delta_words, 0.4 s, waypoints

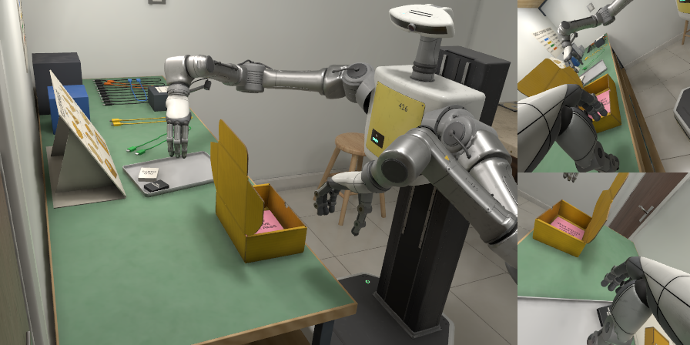R -185 591 1332, 1 100 -2, 6 -2 -100, 82, tips 11 2 134, 25 99 136, 7 100 135, -11 101 131. L 226 555 920, -5 100 7, 62 9 -78, 69, tips 12 -9 134, 25 -94 136, 7 -94 135, -11 -94 131. Base. Camera 1510, 3 44 90, 100 -7 0

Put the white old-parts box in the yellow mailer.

R left 92 down 17 away 12 ccw 3 tipleft 1 open 1t500500500i500500500m500500500r500499500 L right 0 close 1t500500500i500500500m500500501r500500500 B500500500
